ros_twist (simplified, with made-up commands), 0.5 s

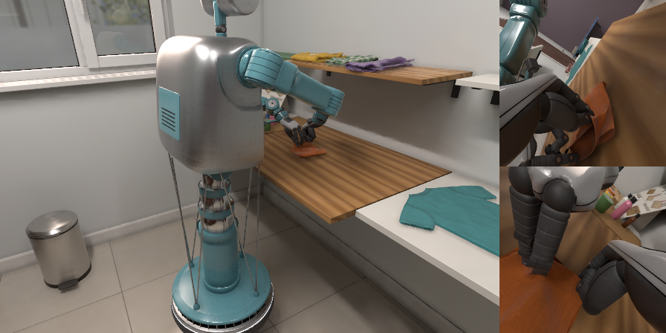R 537 33 794, -1 -5 -100, 19 98 -5, 0, tips 21 44 80, 17 48 125, 6 44 74. L 457 19 818, 21 -34 -92, 5 94 -34, 0, tips 13 -43 124, 22 -47 125, 4 -46 125. Base. Camera -500 -982 1328, 51 75 -41, 82 -57 -2

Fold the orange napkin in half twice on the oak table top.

right_twist: {linear: {x: 0.001, y: -0.006, z: 0.000}, angular: {x: 0.00, y: 0.00, z: 0.00}}
right_gripper: {position: 0.000}
right_thumb: {thumb_x: 0.000, thumb_y: 0.000, thumb_z: 0.000}
right_index: {index_x: 0.000, index_y: 0.000, index_z: 0.000}
right_middle: {middle_x: 0.000, middle_y: 0.000, middle_z: 0.000}
left_twist: {linear: {x: 0.002, y: -0.007, z: -0.008}, angular: {x: 0.08, y: 0.02, z: 0.00}}
left_gripper: {position: 0.000}
left_thumb: {thumb_x: 0.000, thumb_y: 0.000, thumb_z: 0.000}
left_index: {index_x: 0.000, index_y: 0.000, index_z: 0.000}
left_middle: {middle_x: 0.000, middle_y: 0.000, middle_z: 0.000}
cmd_vel: {linear: {x: 0.000, y: 0.000}, angular: {z: 0.000}}
